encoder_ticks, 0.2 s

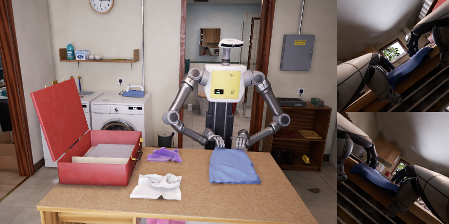R joints 36 32 -114 101 -64 -95 122, 422 -41 -7, 77 19 -62, 60 15 79, 79, tips 11 4 134, 25 99 136, 7 99 135, -12 99 131. L joints 3 38 -71 102 -89 -58 117, 421 82 -9, 76 -19 -62, -60 15 -79, 79, tips 11 -4 134, 25 -99 136, 7 -99 135, -12 -99 131. Torso joints 764. Base. Camera 2144 -264 729, -96 -8 -27, -9 100 1
2452,2413,755,3199,1316,969,3430,79,11,4,134,25,99,136,7,99,135,-12,99,131,2082,2482,1235,3207,1039,1386,3379,79,11,-4,134,25,-99,136,7,-99,135,-12,-99,131,764,0,0,2048

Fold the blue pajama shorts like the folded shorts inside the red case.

2463,2416,762,3188,1327,984,3442,79,11,3,134,25,99,136,7,99,135,-11,100,131,2095,2478,1244,3197,1050,1397,3381,79,11,-3,134,25,-99,136,7,-99,135,-12,-99,131,764,0,0,2048
